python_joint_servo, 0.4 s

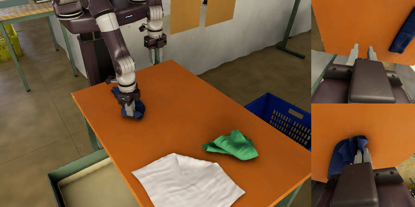R joints -4 65 22 61 3 33 -37, 536 -150 829, -2 3 -100, 63 -78 -3, 7. L joints -18 31 30 110 1 10 17, 361 90 922, -1 0 -100, 1 -100 0, 30. Torso joints 800. Base. Camera 1256 -466 1481, -67 41 -62, 54 84 -3
right.servo_j([-0.070, 1.136, 0.378, 1.064, 0.049, 0.577, -0.652])
right.gripper.move(0.007)
left.servo_j([-0.316, 0.536, 0.520, 1.920, 0.019, 0.170, 0.303])
left.gripper.move(0.030)
torso.move(0.800)
base.move(0.000, 0.000, 0.000)

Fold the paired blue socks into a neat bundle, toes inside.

right.servo_j([-0.121, 0.846, 0.507, 1.339, 0.002, 0.395, -0.796])
right.gripper.move(0.005)
left.servo_j([-0.317, 0.536, 0.520, 1.921, 0.018, 0.169, 0.304])
